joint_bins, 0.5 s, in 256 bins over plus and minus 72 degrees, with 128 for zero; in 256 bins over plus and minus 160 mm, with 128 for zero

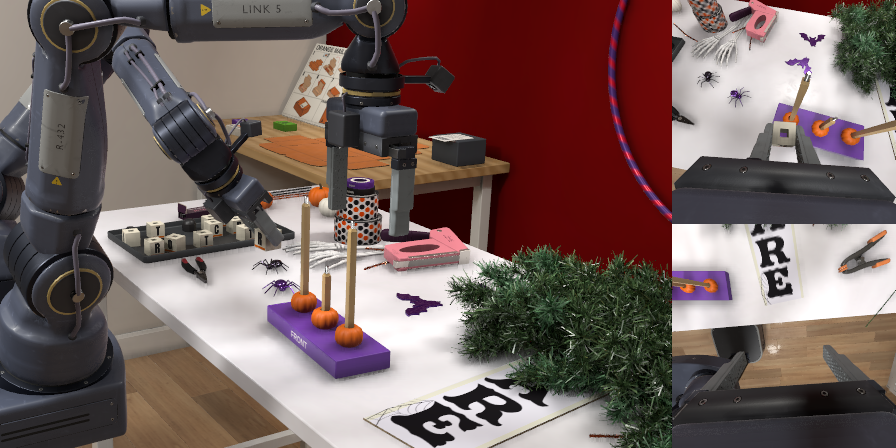R joints -3 1 -36 75 -16 93 -36, 321 -501 302, 0 0 -100, 0 -100 0, 110. L joints -32 47 40 101 -80 77 110, 408 -116 162, 63 8 -77, 11 -99 -1, 29. Torso joints 503. Base. Camera -254 -1316 571, 53 80 -27, 84 -54 3

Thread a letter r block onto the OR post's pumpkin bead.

128 128 128 128 128 128 128 255 123 145 126 101 121 120 104 54 129 128 128 128
